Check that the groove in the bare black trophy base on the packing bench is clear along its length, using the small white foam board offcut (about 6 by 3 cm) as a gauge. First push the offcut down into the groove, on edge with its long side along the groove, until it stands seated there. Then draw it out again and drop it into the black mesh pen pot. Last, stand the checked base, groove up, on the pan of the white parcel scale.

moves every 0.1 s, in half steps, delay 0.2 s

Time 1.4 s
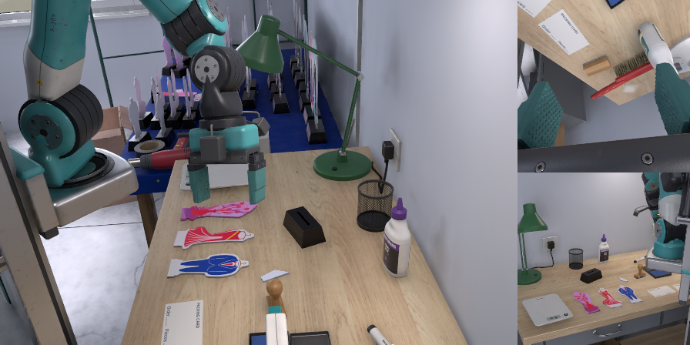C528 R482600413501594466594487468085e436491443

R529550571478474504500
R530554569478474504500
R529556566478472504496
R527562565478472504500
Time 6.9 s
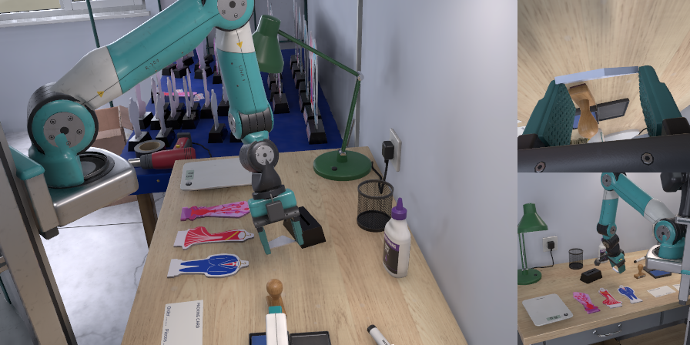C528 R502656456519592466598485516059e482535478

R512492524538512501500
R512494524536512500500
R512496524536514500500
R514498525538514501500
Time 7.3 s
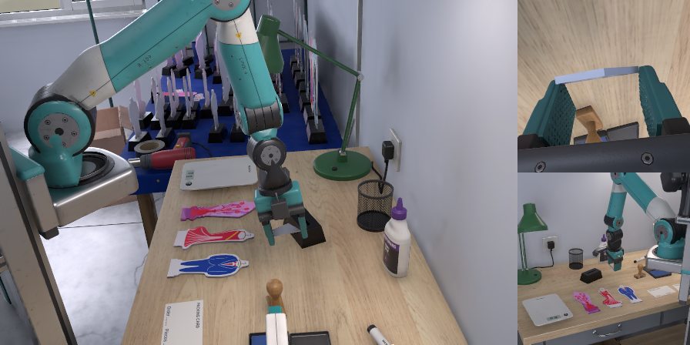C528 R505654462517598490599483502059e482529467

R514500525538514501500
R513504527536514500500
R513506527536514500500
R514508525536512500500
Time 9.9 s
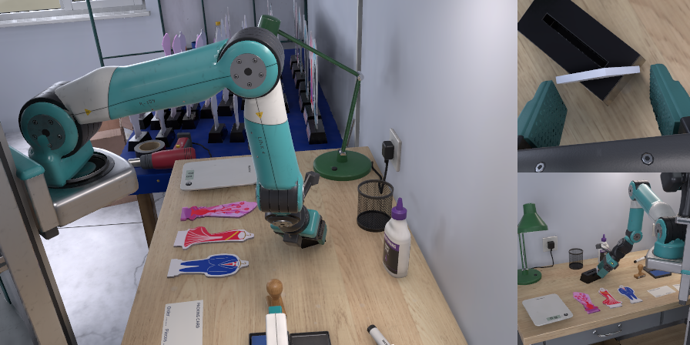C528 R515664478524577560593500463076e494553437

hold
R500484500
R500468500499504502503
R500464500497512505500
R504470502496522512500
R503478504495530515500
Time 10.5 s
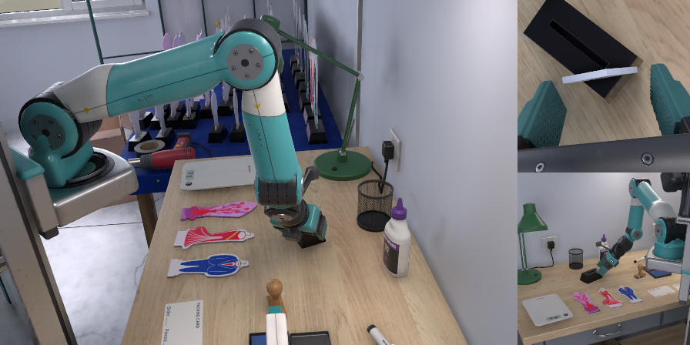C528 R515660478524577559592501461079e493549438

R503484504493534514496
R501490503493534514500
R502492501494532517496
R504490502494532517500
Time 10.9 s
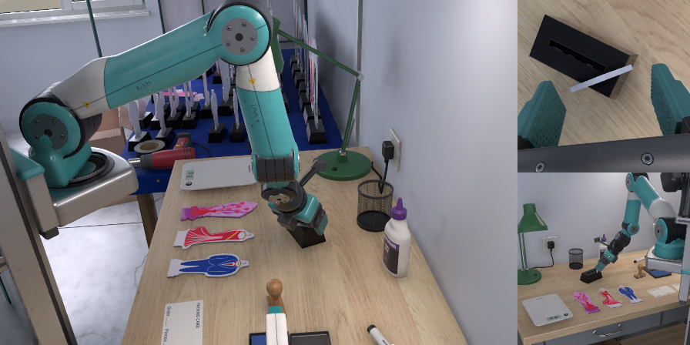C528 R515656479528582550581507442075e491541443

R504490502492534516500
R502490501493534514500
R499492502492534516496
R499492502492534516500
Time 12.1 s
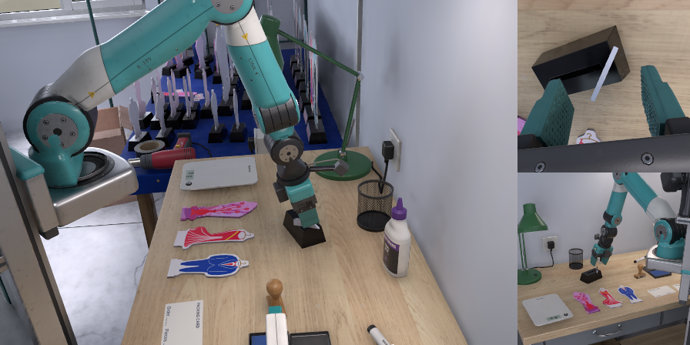C528 R516652480521596516516513402062e483529464

R500504504492534516496
R499504502492534516500
R498502504492534516496
R499502502495532515500
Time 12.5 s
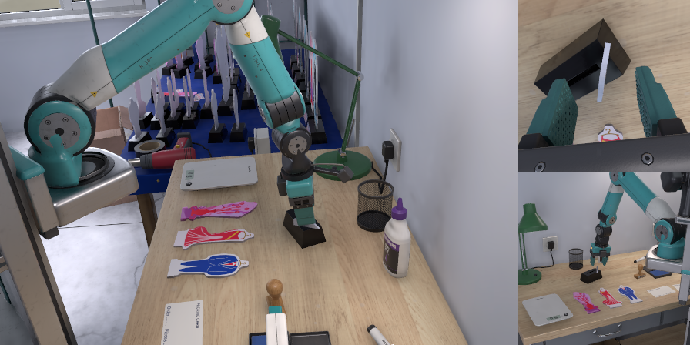C528 R516653480512599507490508401054e483530468

R498502504495528513496
R499502502495522511500
R501502503496514507500
hold
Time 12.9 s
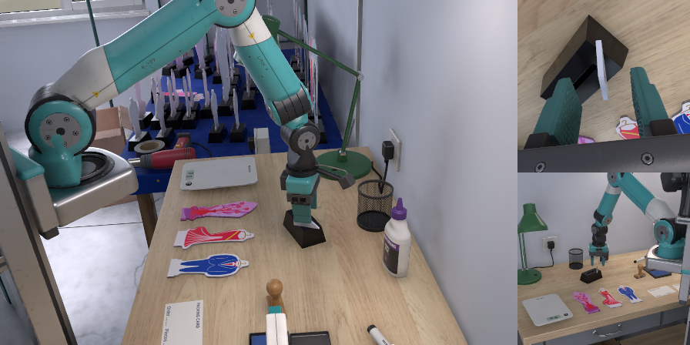C528 R516653481502600501467502406046e483532470

R500500500500502500500
hold
hold
R500506500500500500496
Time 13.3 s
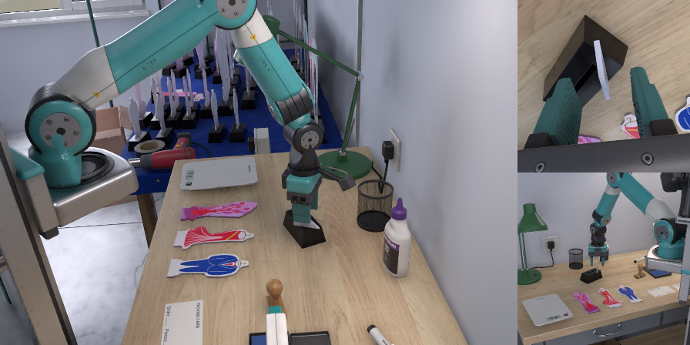C528 R516653481500600500463500407046e483533471

R502516501
R502520501500500500496
R500518500
R500510500500500500496
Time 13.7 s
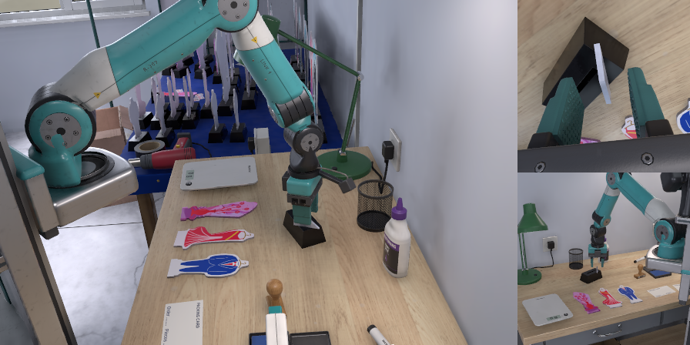C528 R516656481500600500463500407039e484534471

hold
R500500500500500500496
hold
R500500500500500500496
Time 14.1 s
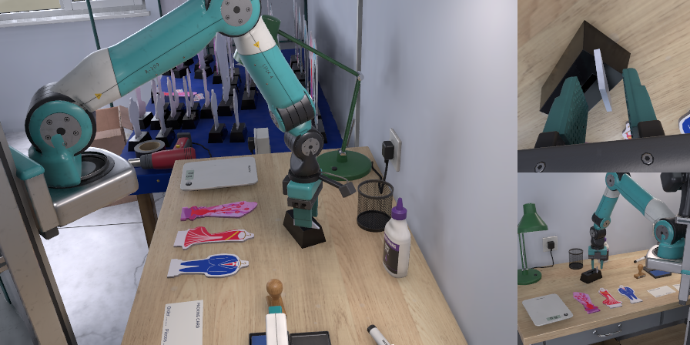C528 R516657481500600500463500407031e485536471

hold
R500500500500500500496
hold
R500500500500500500496
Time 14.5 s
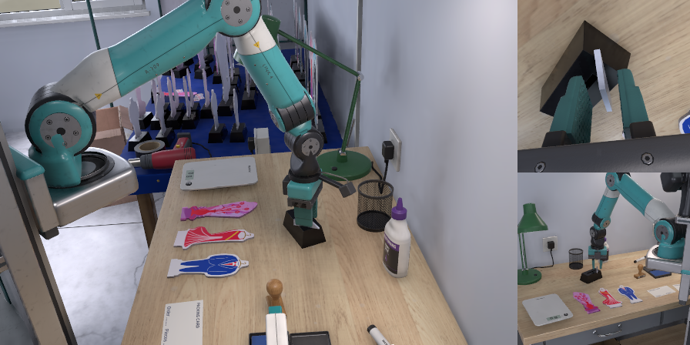C528 R516657481500600500463500407023e485536471

hold
R500500500500500500496
hold
R500500500500500500496
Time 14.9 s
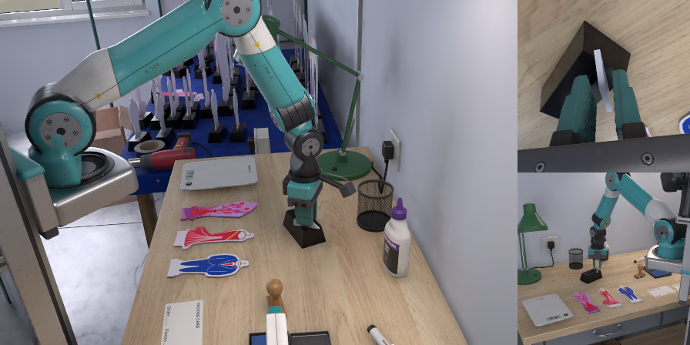C528 R516657481500600500463500407015e485536471

hold
R500500500500500500497
hold
R500500500500500500497
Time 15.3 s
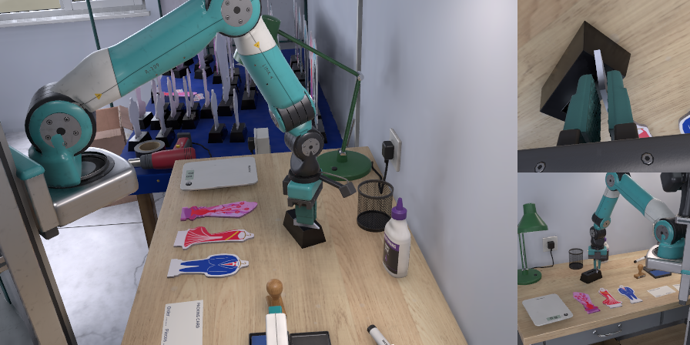C528 R516657481500600500463500407005e485536471

hold
hold
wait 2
R499490502500502500506
R499484502500508500500
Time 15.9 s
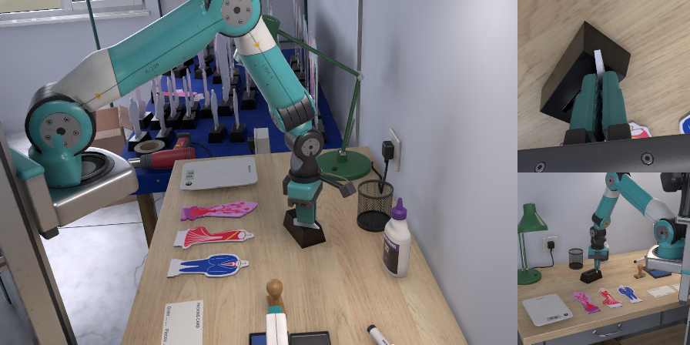C528 R516658481500600500463500407004e485536471

R499486506500518500500
R499494511500528500500
R498498513500534500500
R498500513500536500500
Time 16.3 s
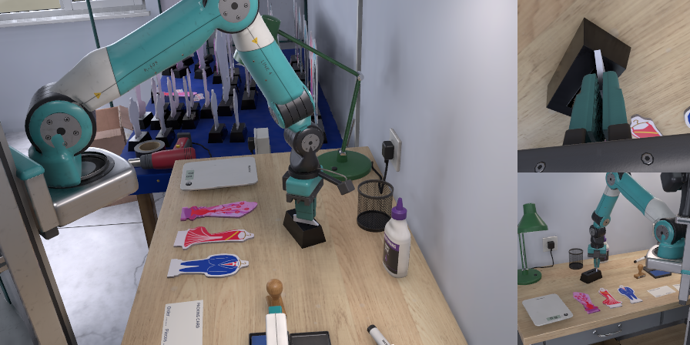C528 R516655482500600500454500411004e484535471

R498502513500536500500
R497500514500536500500
R497500514500538500500
R499500515500538500500
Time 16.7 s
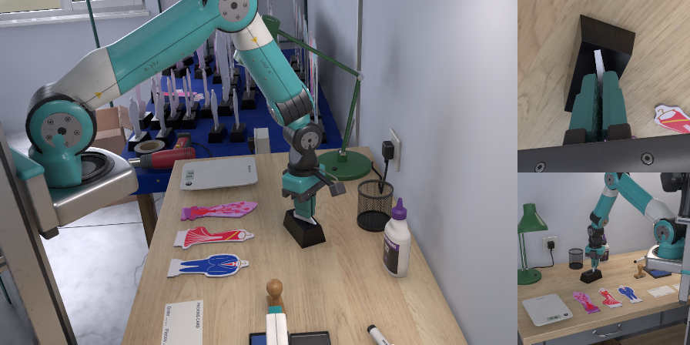C528 R515655484500600500433500426004e484535473

R498500513500536500500
R498500513500534500500
R498500513500534500500
R499502511500530500500
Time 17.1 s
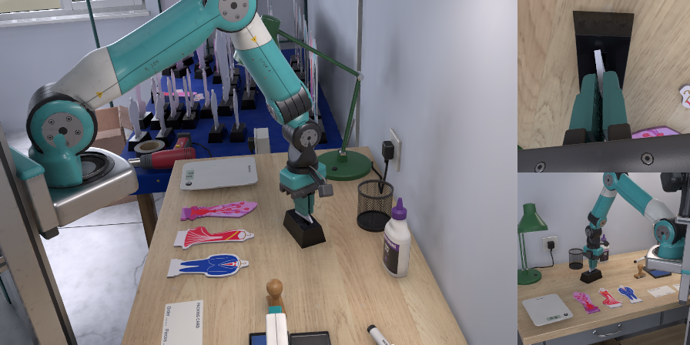C528 R515655487500600500416500446004e483535475

R499504506500520500500
R498508504500512500500
R499508502
hold
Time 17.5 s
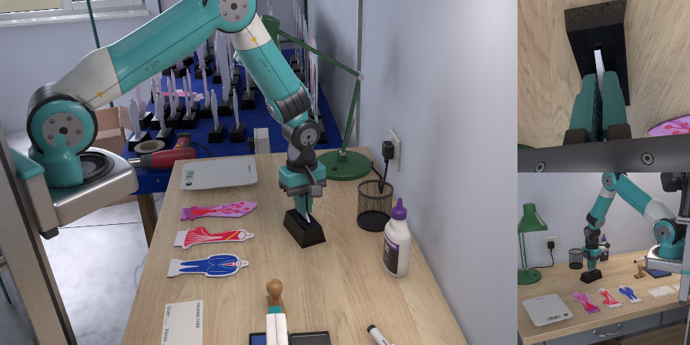C528 R515656489500600500407500463004e483536477

R500500500
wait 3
R500502500
hold
R500504500
R500506500
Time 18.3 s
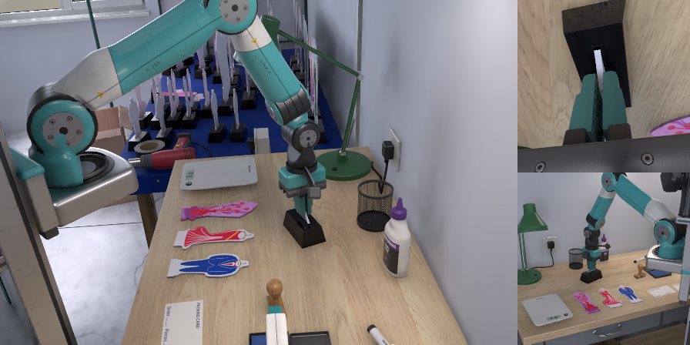C528 R515657489500600500407500464004e483537477

R500508500
R499506502
hold
R500500500
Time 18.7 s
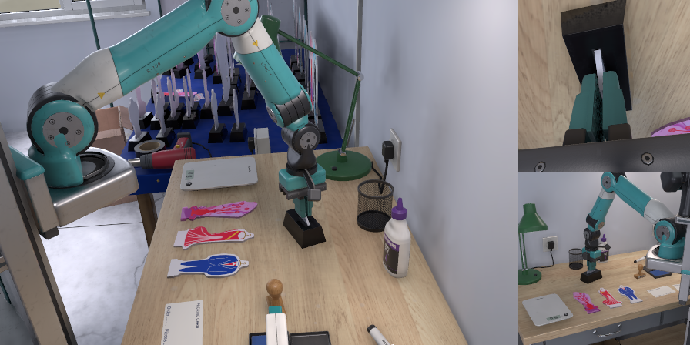C528 R515658489500600500407500464004e484538477

hold
R500500500
R500506500
R500512500
R500514500
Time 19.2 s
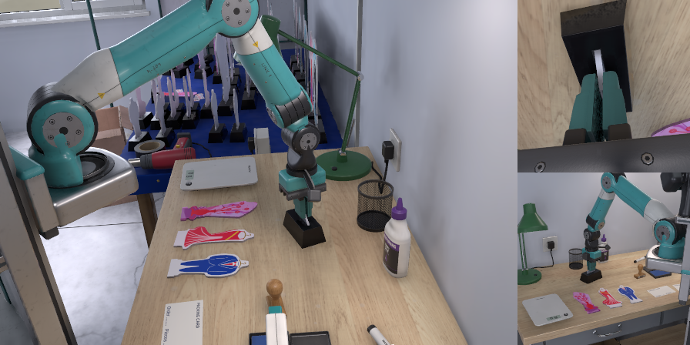C528 R515658489500600500407500464004e484538477

R500512500
R500508500
hold
hold
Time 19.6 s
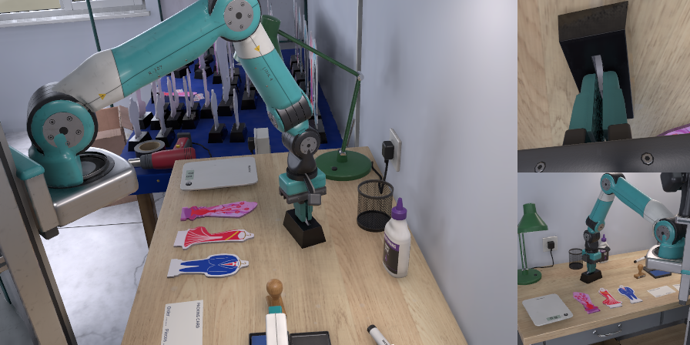C528 R515661490500600500407500464005e485540478

R500500500
R500500500500500500516
hold
hold
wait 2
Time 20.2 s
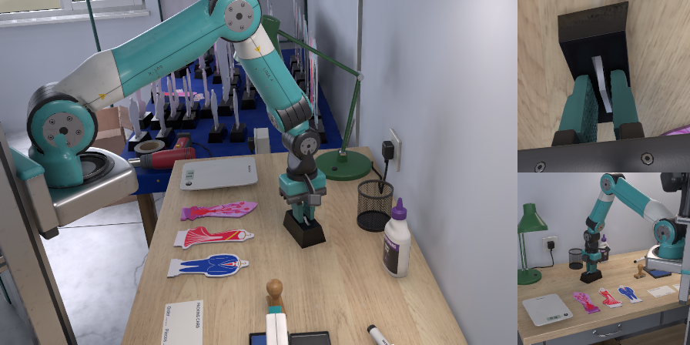C528 R515661490500600500407500464021e485540478

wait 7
R500498500500500500496
hold
R498500499500500500496
hold
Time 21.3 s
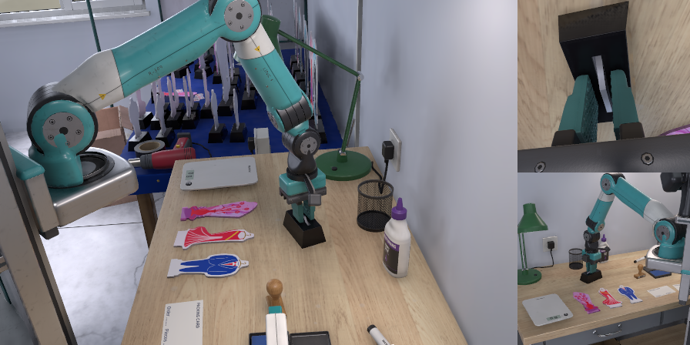C528 R515661490500600500407500464016e485540478

R500500500500500500497
hold
R500500500500500500497
hold
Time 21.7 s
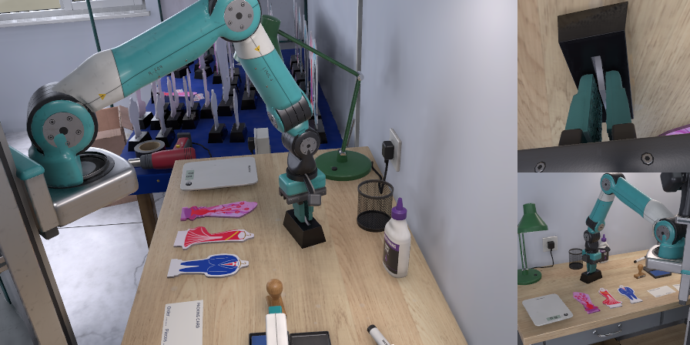C528 R515661489500600500407500464009e484540478

hold
hold
R500500500500500500497
hold
hold
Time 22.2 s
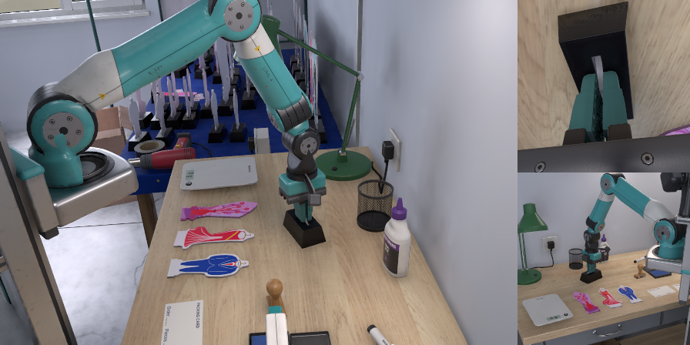C528 R515661489500600500407500464004e484540478

R500494500500500500506
R500486500
R500476500
R502470501
R510472503501500498500
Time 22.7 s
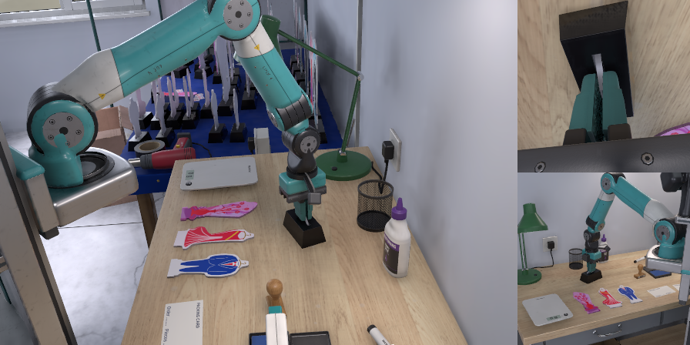C528 R515660489500600500407500464004e484539477

R522476505502500496500
R546468507503500495500
R564456510502500492500
R580446511502500492500
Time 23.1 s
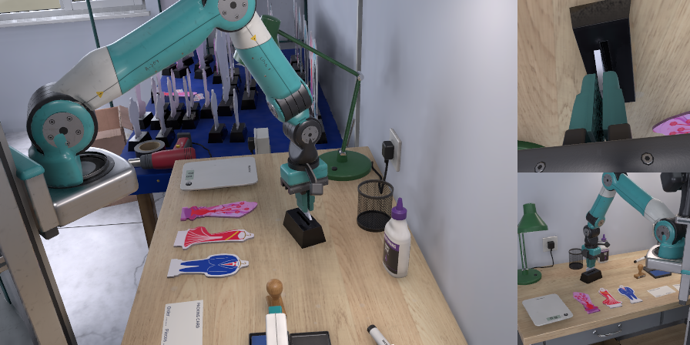C528 R517654490501600500407501464004e482535476

R585446514503500490500
R592452513503500490500
R594462514504500488500
R590478512504500488500
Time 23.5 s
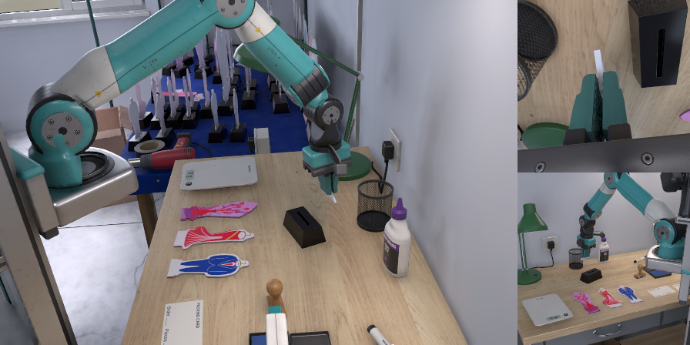C528 R533644492507600502407507464004e482533474

R585490514503500490500
R563500512504500493500
R544502506503500495500
R521500502
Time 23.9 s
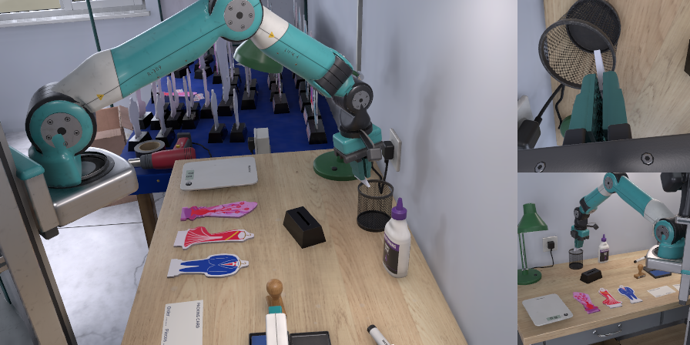C528 R551638495514599504408514465004e486541474

hold
hold
hold
R500510500
